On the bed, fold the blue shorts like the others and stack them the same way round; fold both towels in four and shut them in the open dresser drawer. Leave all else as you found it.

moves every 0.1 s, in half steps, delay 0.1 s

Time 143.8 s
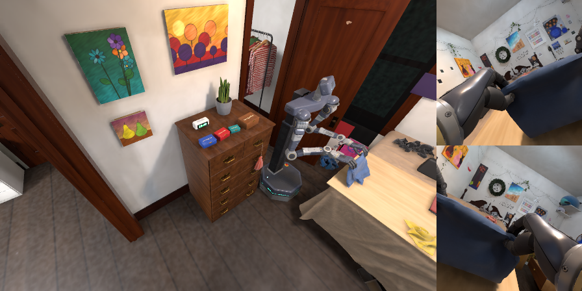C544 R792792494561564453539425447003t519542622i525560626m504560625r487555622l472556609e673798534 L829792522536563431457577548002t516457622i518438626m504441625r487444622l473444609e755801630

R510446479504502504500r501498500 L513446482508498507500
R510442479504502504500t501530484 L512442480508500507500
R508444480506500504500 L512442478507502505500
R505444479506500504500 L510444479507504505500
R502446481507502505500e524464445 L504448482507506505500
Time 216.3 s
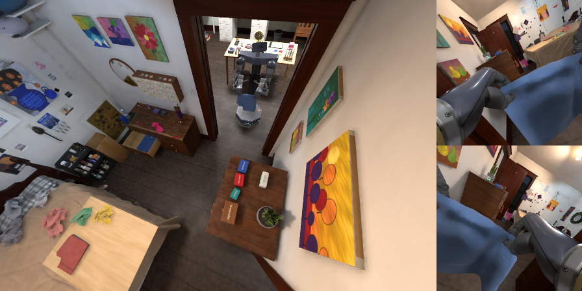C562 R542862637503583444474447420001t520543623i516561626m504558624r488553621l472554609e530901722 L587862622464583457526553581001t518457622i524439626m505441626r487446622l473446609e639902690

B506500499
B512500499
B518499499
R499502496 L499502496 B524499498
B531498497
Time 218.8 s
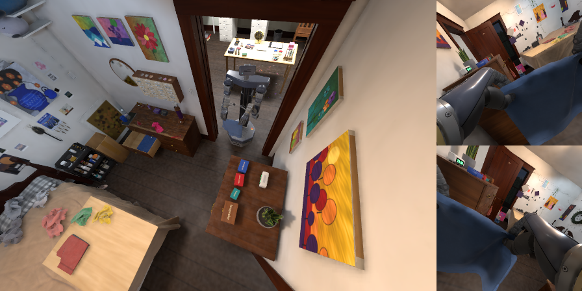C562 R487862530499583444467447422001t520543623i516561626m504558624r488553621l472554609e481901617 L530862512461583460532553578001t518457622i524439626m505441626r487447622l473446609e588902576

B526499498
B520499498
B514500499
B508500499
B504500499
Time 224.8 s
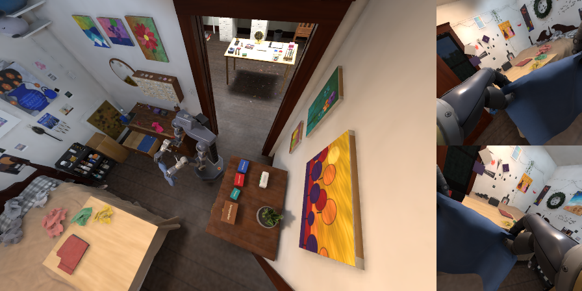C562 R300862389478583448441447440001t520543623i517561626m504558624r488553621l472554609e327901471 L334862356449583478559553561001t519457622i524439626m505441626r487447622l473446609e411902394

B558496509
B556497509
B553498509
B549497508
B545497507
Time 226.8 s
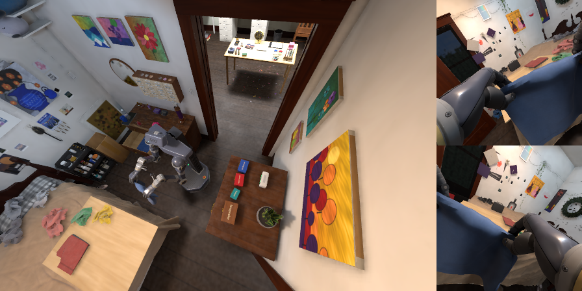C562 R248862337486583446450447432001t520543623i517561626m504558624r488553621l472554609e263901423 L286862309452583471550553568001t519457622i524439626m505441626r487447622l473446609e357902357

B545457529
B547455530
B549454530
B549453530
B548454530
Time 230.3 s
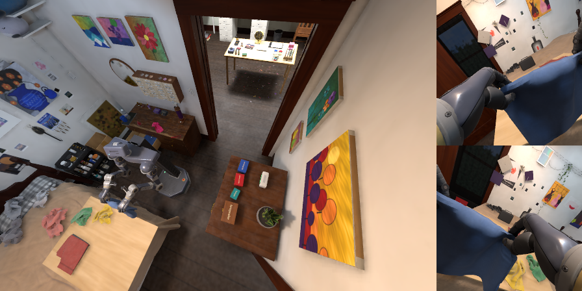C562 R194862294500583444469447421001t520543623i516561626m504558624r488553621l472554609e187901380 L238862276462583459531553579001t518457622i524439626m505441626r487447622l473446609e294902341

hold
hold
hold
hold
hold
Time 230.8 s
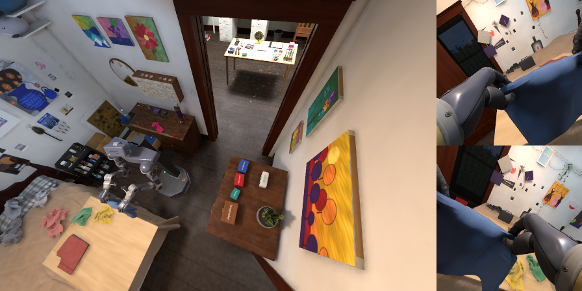C562 R194862294500583444469447421001t520543623i516561626m504558624r488553621l472554609e187901380 L238862276462583459531553579001t518457622i524439626m505441626r487447622l473446609e294902341

hold
hold
hold
hold
hold
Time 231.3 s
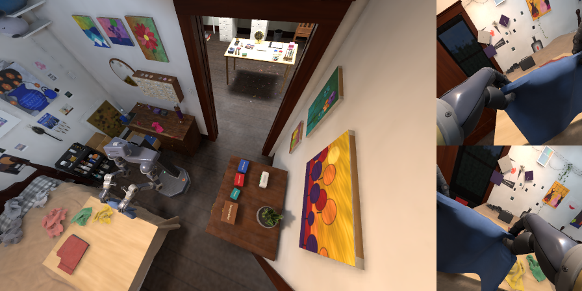C562 R194862294500583444469447421001t520543623i516561626m504558624r488553621l472554609e187901380 L238862276462583459531553579001t518457622i524439626m505441626r487447622l473446609e294902341

hold
hold
hold
hold
hold
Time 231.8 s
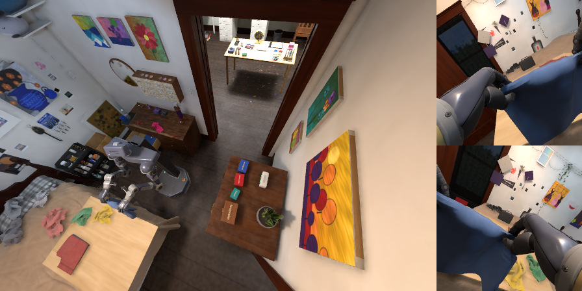C562 R194862294500583444469447421001t520543623i516561626m504558624r488553621l472554609e187901380 L238862276462583459531553579001t518457622i524439626m505441626r487447622l473446609e294902341

hold
B501498500
B504493501
B508485501
B513477502
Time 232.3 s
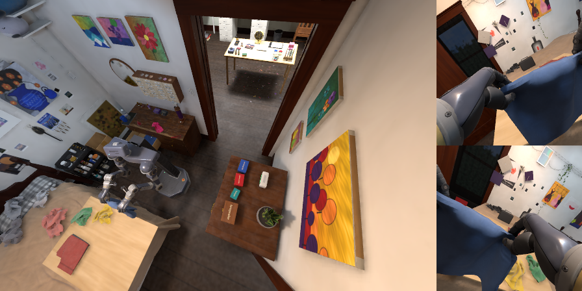C562 R192861293500583444469447421001t520543623i516561626m504558624r488553621l472554609e183901379 L236862276461583459530553579001t518457622i524439626m505441626r487447622l473446609e290902341

B517469503
B521462503
B524456503
B526452504
B529448505
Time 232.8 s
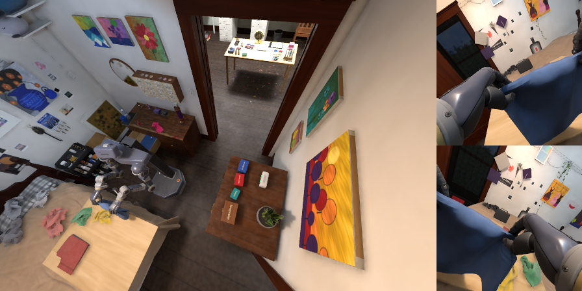C562 R167862289501583444470447421001t520543623i516561626m504558624r488553621l472554609e159901375 L212862272462583459530553579001t518457622i524439626m505441626r487447622l473446609e267902338

B531445505
B532442505
R498500502 L498500502 B532441505
B533440505
B533442505
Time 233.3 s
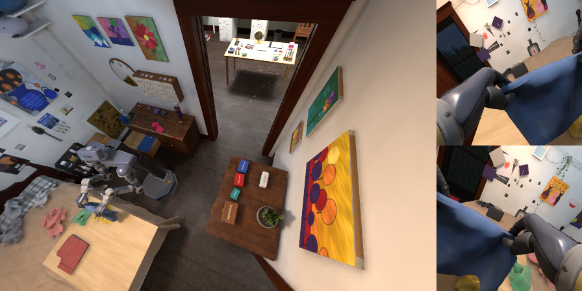C562 R133862282502583444472447420001t520543623i516561626m504558624r488553621l472554609e123901368 L178862266463583458528553580001t518457622i524439626m505441626r487447622l473446609e232902333

B531444505
B529447505
B527451504
B524456503
B521461503
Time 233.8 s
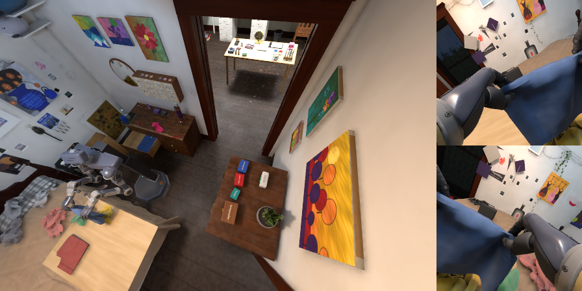C562 R102862275503583444473447420001t520543623i516561626m504558624r488553621l472554609e091901361 L147862260464583457527553580001t518457622i524439626m505441626r487447622l473446609e200902328

B518468503
B514475502
B509483502
B505491501
hold
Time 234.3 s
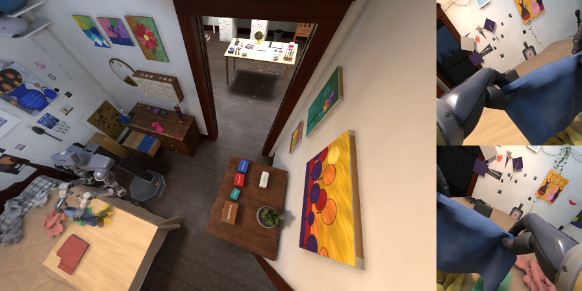C562 R089862272504583444474447419001t520543623i516561626m504558624r488553621l472554609e078901358 L134862257464583457526553581001t518457622i524439626m505441626r487447622l473446609e187902326

hold
hold
hold
hold
hold
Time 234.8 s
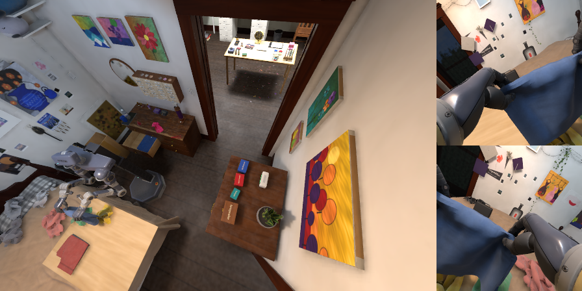C562 R090862272504583444474447419001t520543623i516561626m504558624r488553621l472554609e078901358 L135862257464583457526553581001t518457622i524439626m505441626r487447622l473446609e187902326

hold
hold
R502498502
hold
hold
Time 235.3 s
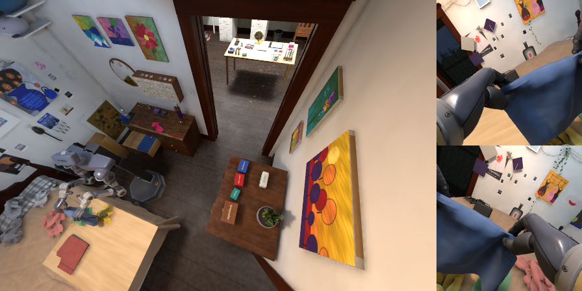C562 R090862272504583444474447420001t520543623i516561626m504558624r488553621l472554609e078901358 L135862257464583457526553581001t518457622i524439626m505441626r487447622l473446609e187902326

hold
hold
hold
hold
hold
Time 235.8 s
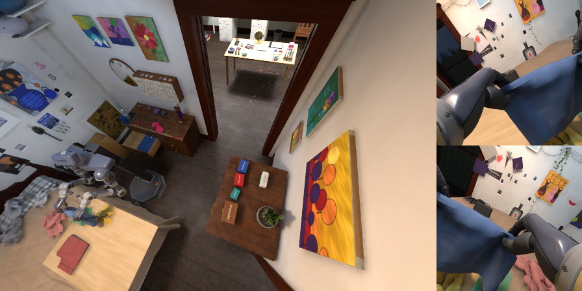C562 R090862272504583444474447420001t520543623i516561626m504558624r488553621l472554609e078901358 L135862257464583457526553581001t518457622i524439626m505441626r487447622l473446609e187902326

hold
hold
hold
hold
hold
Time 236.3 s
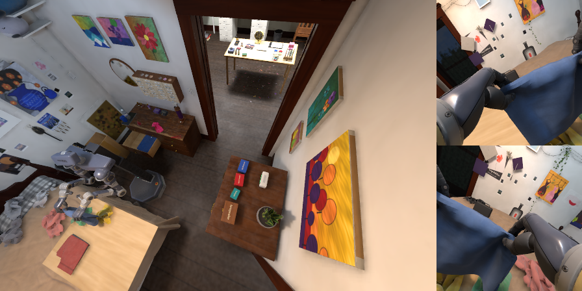C562 R090862272504583444474447420001t520543623i516561626m504558624r488553621l472554609e078901358 L135862257464583457526553581001t518457622i524439626m505441626r487447622l473446609e187902326

hold
hold
hold
hold
hold
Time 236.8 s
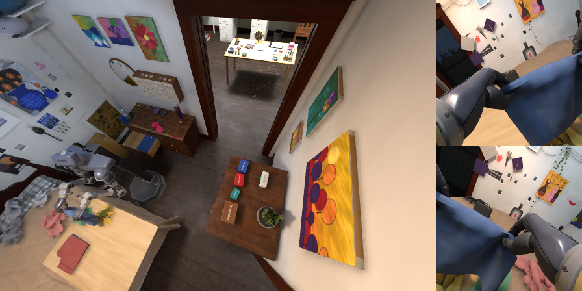C562 R090862272504583444474447420001t520543623i516561626m504558624r488553621l472554609e078901358 L135862257464583457526553581001t518457622i524439626m505441626r487447622l473446609e187902326

hold
hold
hold
hold
hold
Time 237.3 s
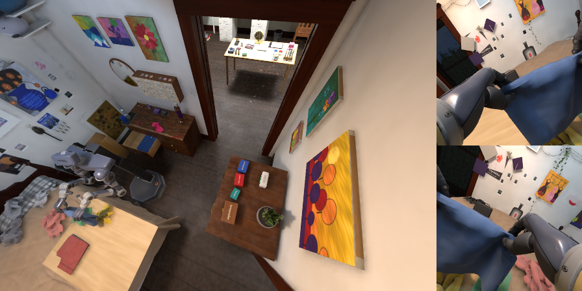C562 R090862272504583444474447420001t520543623i516561626m504558624r488553621l472554609e078901358 L135862257464583457526553581001t518457622i524439626m505441626r487447622l473446609e187902326

hold
hold
R475478436490498502500 L475478436489500504500
R447458367479498507500 L451456369477498507500
R430448332474500508500 L438448335475498506500
R429444326475500506500 L433446326476498509500
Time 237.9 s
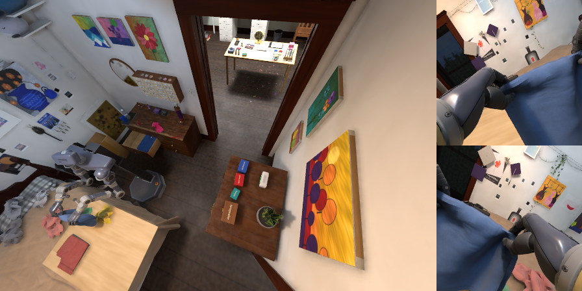C562 R084857258502579438476440423001t521543622i516561626m504558624r488553621l472554609e074897351 L129857244462578451525560576001t518457622i524439626m505441626r487447622l473446609e185899318

R432440330475498506500e460426417 L434442330476498509500i496523490
R443448356479500505500e468428429 L445448356479500507500
R451460381483500506500 L455458382483500506500m500512494
R457464393485500504500 L459464393485498506500i491521491
R459466393485500504500 L459466393485498506500
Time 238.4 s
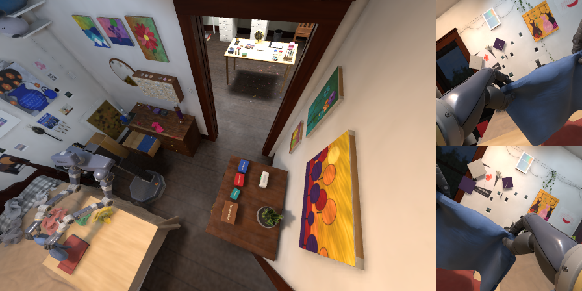C562 R066844211499566425481426436001t521544622i516561626m504558624r488553621l472554609e064875328 L111844197459566437520574564001t520457623i529440626m505441626r487447622l473446609e174877293

R461472395485500504500 L461472395485500504500
R465480406487500504500 L465480408487500504500i500524490
R471484421488500502500 L471486423487498506500r500501500
R480488455490502502500 L482488455
R492490489 L496492489496500501500
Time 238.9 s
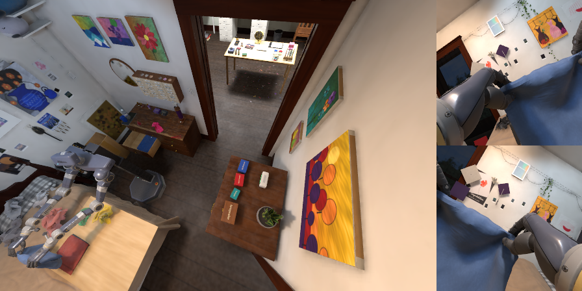C562 R057839186498558419483420443001t521544622i516561626m504558624r488553621l472554609e064856317 L102839172457558431517581556001t520457623i526439626m505442626r487447622l473446609e168859284

L501494504i492521491
hold
R503498505 Li494522491
Li498524490
hold
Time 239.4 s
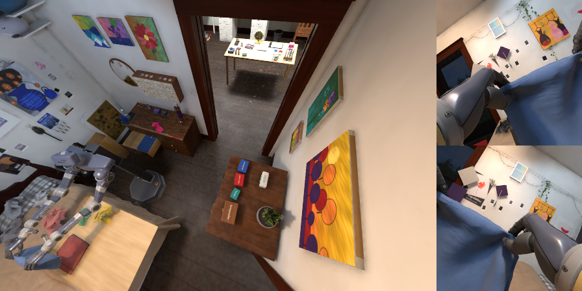C562 R055838184496556417483418445001t521544622i516561627m504558624r488553621l472554609e065853316 L101838170457556430517582555001t518456622i522438627m504442625r487448622l473446609e167856283

hold
hold
hold
hold
hold
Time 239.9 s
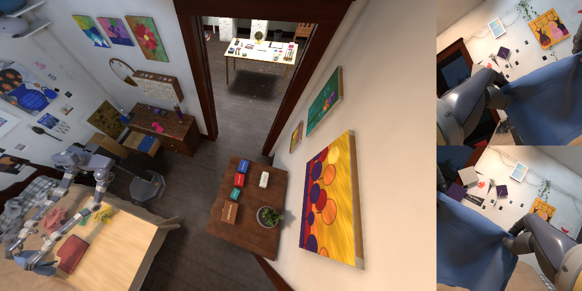C562 R055838184496556417483418445000t521544622i516561627m504558624r488553621l472554609e065853316 L101838170457556430517582555001t518456622i520438626m504442625r487448622l473446609e167856283

hold
hold
hold
hold
hold
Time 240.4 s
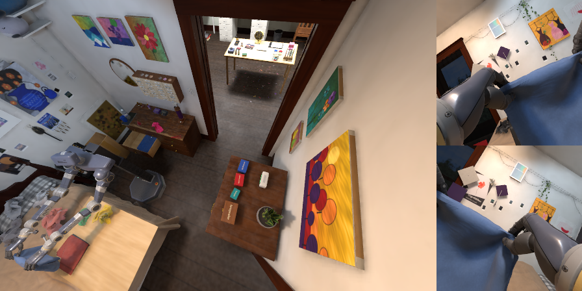C562 R055838184496556417483418445001t521544622i516561627m504558624r488553621l472554609e065853316 L101838170457556430517582555001t518456622i520438626m504442625r487448622l473446609e167856283

hold
hold
hold
hold
hold
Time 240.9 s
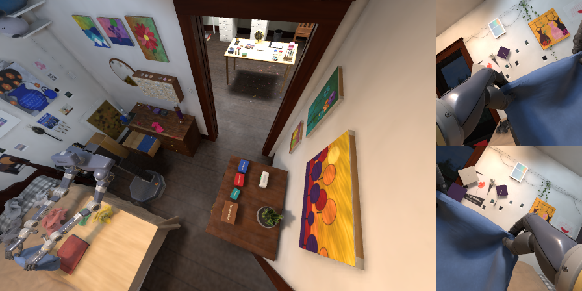C562 R055838184496556417483418445001t521544622i516561627m504558624r488553621l472554609e065853316 L101838170457556430517582555001t518456622i520438626m504442625r487448622l473446609e167856283

hold
hold
hold
hold
hold
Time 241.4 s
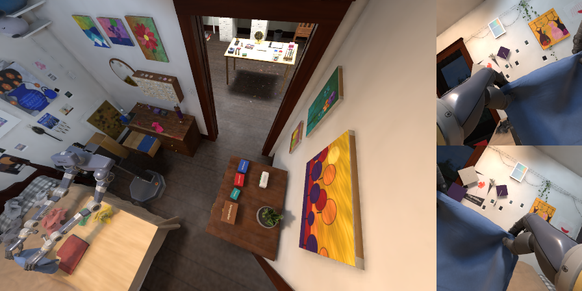C562 R055838184496556417483418445001t521544622i516561627m504558624r488553621l472554609e065853316 L101838170457556430517582555001t518456622i520438626m504442625r487448622l473446609e167856283

hold
hold
hold
hold
hold
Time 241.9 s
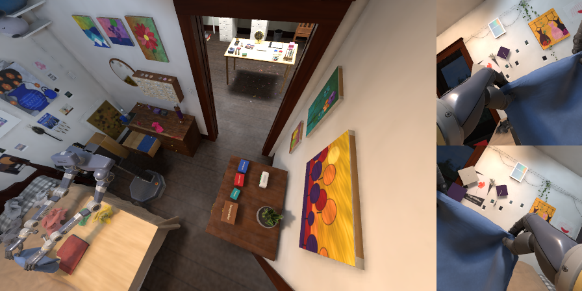C562 R055838184496556417483418445001t521544622i516561627m504558624r488553621l472554609e065853316 L101838170457556430517582555001t518456622i520438626m504442625r487448622l473446609e167856283

hold
hold
hold
hold
hold
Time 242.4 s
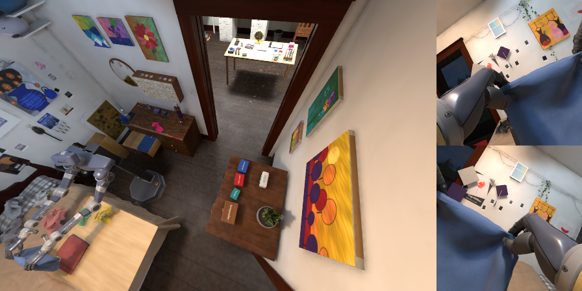C562 R055838184496556417483418445001t521544622i516561627m504558624r488553621l472554609e065853316 L101838170457556430517582555001t518456622i520438626m504442625r487448622l473446609e167856283

hold
hold
hold
hold
hold
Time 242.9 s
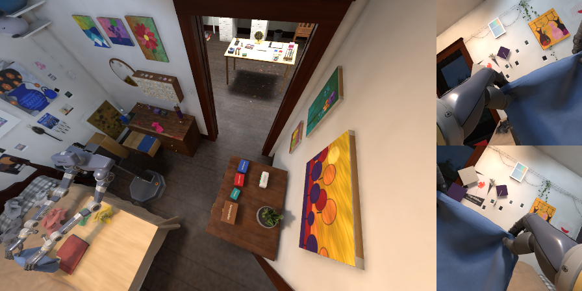C562 R055838184496556417483418445001t521544622i516561627m504558624r488553621l472554609e065853316 L101838170457556430517582555001t518456622i520438626m504442625r487448622l473446609e167856283

hold
hold
hold
hold
hold
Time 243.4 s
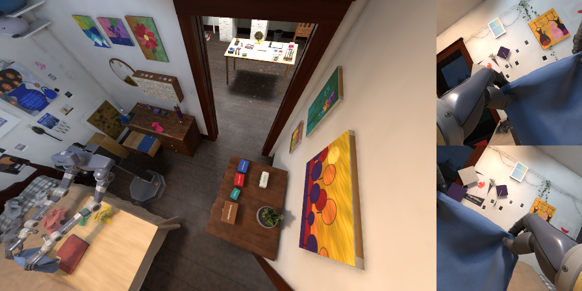C562 R055838184496556417483418445001t521544622i516561627m504558624r488553621l472554609e065853316 L101838170457556430517582555001t518456622i520438626m504442625r487448622l473446609e167856283

hold
hold
hold
hold
hold
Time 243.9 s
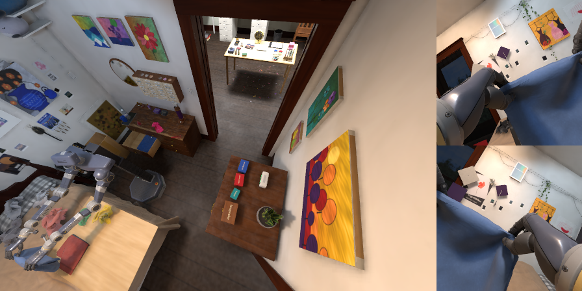C562 R055838184496556417483418445001t521544622i516561627m504558624r488553621l472554609e065853316 L101838170457556430517582555001t518456622i520438626m504442625r487448622l473446609e167856283

hold
hold
R503500507 L503500505
R503510507e498506498 L503510505e503506496
R503526505e498520498 L501526504e501522496
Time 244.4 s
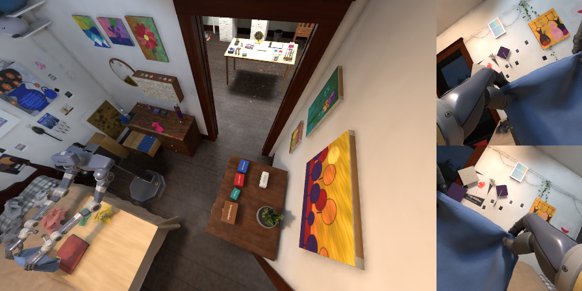C562 R055838184496556417483418445001t521544622i516561627m504558624r488553621l472554609e064855316 L101838170457556430517582555001t518456622i520438626m504442625r487448622l473446609e167857283

R501540504e500534498 L502540502e498534498
R501548504e502540498 L502546502e498540500
R503548505e502540498 L501548504e498540500
R503540505e502536498 L503542507e498538500
R503534507e500534498 L503534507e498534498
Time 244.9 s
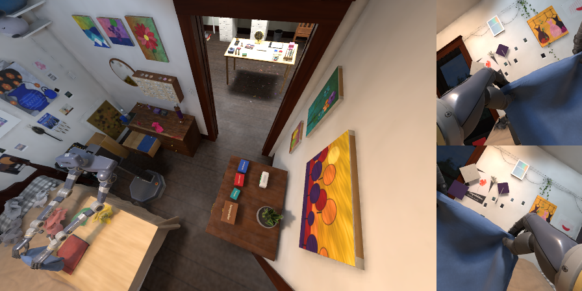C562 R055851184496556417483418445001t521544622i516561627m504558624r488553621l472554609e064866316 L101851170457556430517582555001t518456622i520438626m504442625r487448622l473446609e167869284

R503536507e500534498 L503534505e498532498
R503536505e500532498 L502534502e498530498
R503538505e501534496 L502536502e498532498
R501536504e500534498 L501538504e498536498
R501530504e501532496 L503530505e498534498
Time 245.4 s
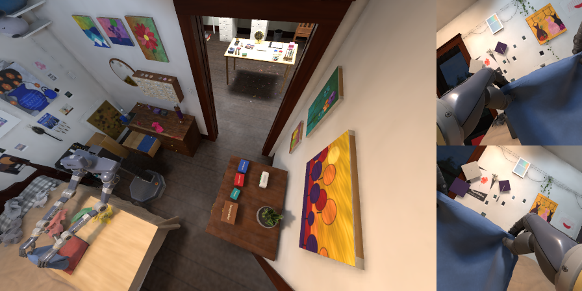C562 R055862184496556417483418445001t521544622i516561627m504558624r488553621l472554609e064877316 L101862170457556430517582555001t518456622i520438626m504442625r487448622l473446609e167880283

R503516505e501520496 L501516504e499520496
Le498504500
R503494507 L503496505
hold
hold
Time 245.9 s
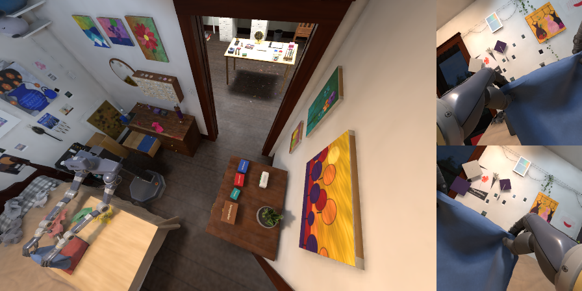C562 R055865184496556417483418445001t521544622i516561627m504558624r488553621l472554609e064881316 L101865170457556430517582555001t518456622i519438626m504442625r487448622l473446609e167883283

hold
hold
hold
hold
hold
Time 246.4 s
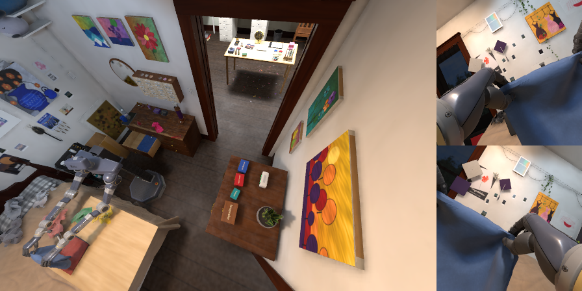C562 R055865184496556417483418445001t521544622i516561627m504558624r488553621l472554609e064881316 L101865170457556430517582555001t518456622i519438626m504442625r487448622l473446609e167883283

hold
hold
hold
hold
hold
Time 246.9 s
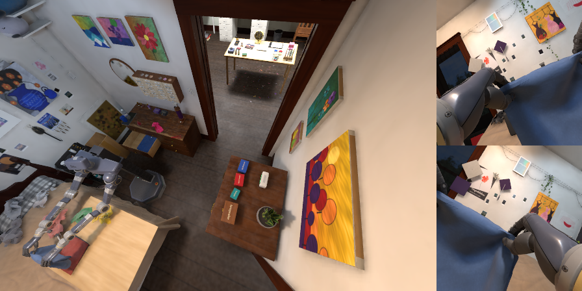C562 R055865184496556417483418445001t521544622i516561627m504558624r488553621l472554609e064881316 L101865170457556430517582555001t518456622i519438626m504442625r487448622l473446609e167883283

hold
hold
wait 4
R517500537504500499500 L511498536504500499500
R526502573509502495500 L522500570509502497500
R523500588511504496500 L526500583510502498500
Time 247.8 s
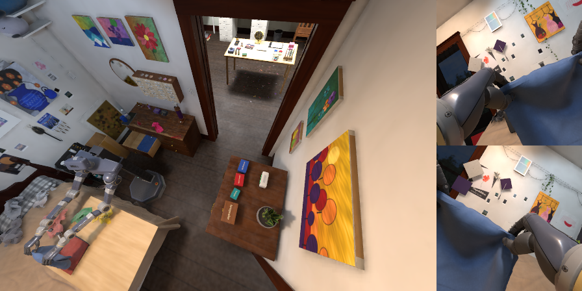C562 R058866191497559419482420442001t521544622i516561627m504558624r488553621l472554609e065890319 L103866177457559432518580558001t518456622i519438626m504442625r487448622l473446609e170891286

R527496591511502496500 L527498587510502498500
R533494606511500496500 L533496604510502498500
R538492623510500498500 L539494621509502497500
R543490632509500497500 L543490632509500497500
R536486609507500497500e497532532 L536486609509500497500
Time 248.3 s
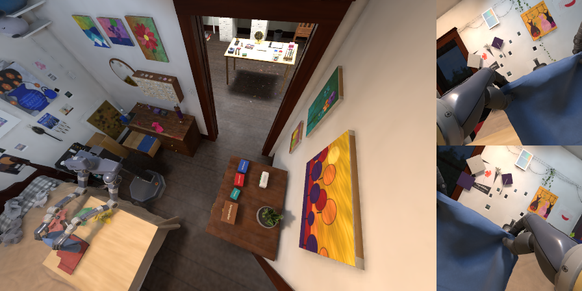C562 R067865222497566425479426436001t521544622i516561626m504558624r488553621l472554609e065907331 L112865207458565437520574564001t518456622i519438626m504442625r487448622l473446609e175908296

R506478513 L504478513504500499500
R474470417500500502500 L474470417498500500500
R460468375496498501500 L460468375496500501500
R460466375494498501500 L460466373494500501500
R468478402492500501500 L468478402493500503500
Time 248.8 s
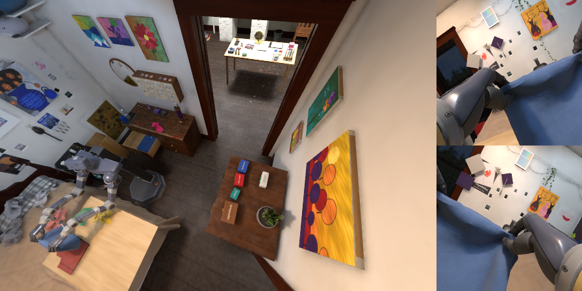C562 R061858204498566425479426436001t521544622i516561626m504558624r488553621l472554609e064893321 L107858189458565437521575563001t518456622i519438626m504442625r487448622l473446609e171894287

R479502434491502503500 L479500434493500503500
R483520449491500503500 L483520449491500503500
R486526447 L483526449491500503500
R484530445494500501500 L484530445493500503500
R488530448491500503500 L482528447493500503500
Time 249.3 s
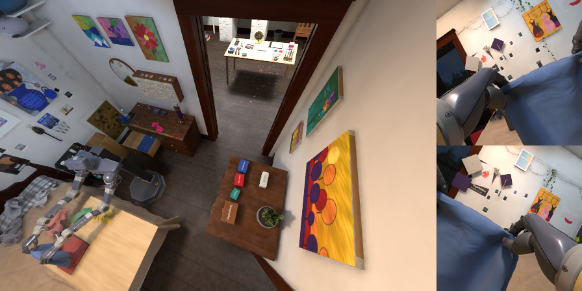C562 R056863187497561421481422440001t521544622i516561627m504558624r488553621l472554609e066882315 L101863172456561434520578559001t518456622i519438626m504442625r487448622l473446609e168882282

R488526460496502501500 L488524458
R490516484504502499500 L499518482504498499500
R501562508513500496500 L505564507513498496500
R508684527524500491500 L508684529523500493500
R514766541530500490500 L513766538530500490500
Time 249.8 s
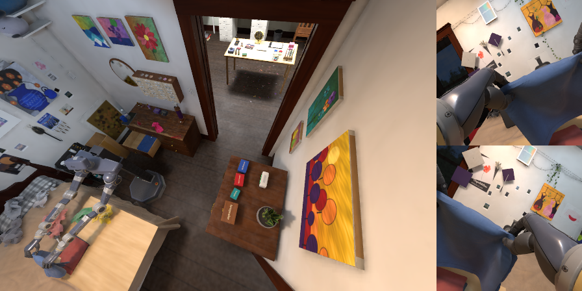C562 R054877182498565424479426436001t521544622i516561626m504558624r488553621l472554609e067876313 L100877167457565437521575563001t518456622i519438626m504442625r487448622l473446609e166876281

R518738545526500492500 L516740543526500492500
R523656550515500494500 L514656553517500494500
R525572560e511578546 L517572561
R523520566e512578554 L521520564500500500500
R518502557 L520504556
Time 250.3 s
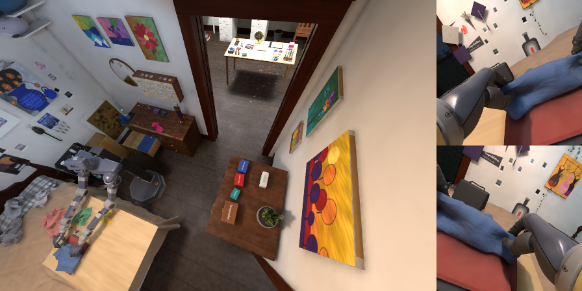C562 R060924197501576435476437426001t521544622i516561626m504558624r488553621l472554609e071906328 L104923182461576448524563574001t518456622i519438626m504443625r487448622l473446609e171906295

R510502530500500500500 L512504530498500500500
R503500507
hold
hold
hold
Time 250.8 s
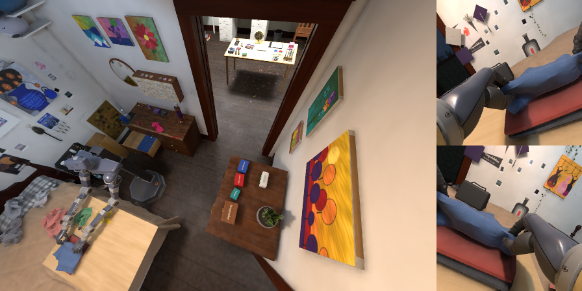C562 R061924201501576435475437426001t521544622i516561626m504558624r488553621l472554609e073910331 L106924186461576447524563573001t518456622i519438626m504443625r487448622l473446609e172910299

hold
hold
hold
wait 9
R503500507 L503502507
R504504513498502502500 L504506511
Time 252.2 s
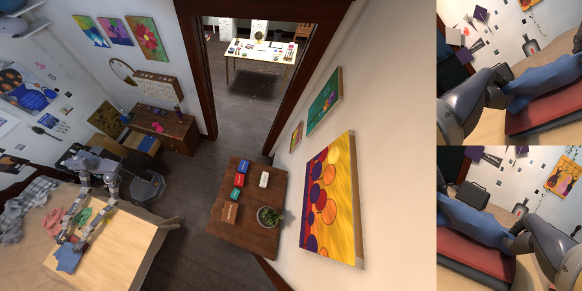C562 R061924201501576435476437426001t521544622i516561626m504558624r488553621l472554609e073911331 L106924186461576447524563573001t518456622i519438626m504443625r487448622l473446609e172910299

R506508515 L506508513498502502500
R508512517498502502500 L508510515
R509514520496502501500 L510514518498500502500
R511514520496502501500 L508514517498502502500
R509512520496502501500 L508514517498502500500
